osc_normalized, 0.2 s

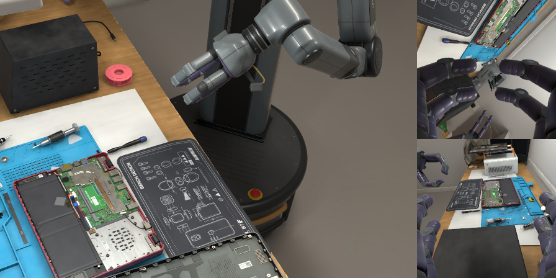R 501 -374 261, 61 73 -29, 74 -66 -9, 151, tips 22 -87 176, 22 87 176, -22 87 176, -22 -87 176. L 571 9 183, 50 -64 -59, 79 5 61, 28, tips 22 25 156, 22 -22 156, -22 -22 156, -22 22 156. Camera 1526 309 1039, -70 -17 -70, -31 95 9

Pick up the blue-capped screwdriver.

[0.000, 0.000, 0.000, 0.000, 0.000, 0.000, -1.00, 0.000, 0.000, 0.000, 0.000, 0.000, 0.000, 0.000, 0.000, 0.000, 0.000, 0.000, 0.000, 0.012, -0.133, -0.096, -0.122, 0.236, 0.260, 0.67, 0.000, 0.002, 0.003, 0.000, 0.005, 0.005, 0.000, 0.005, 0.005, 0.000, -0.005, 0.005]
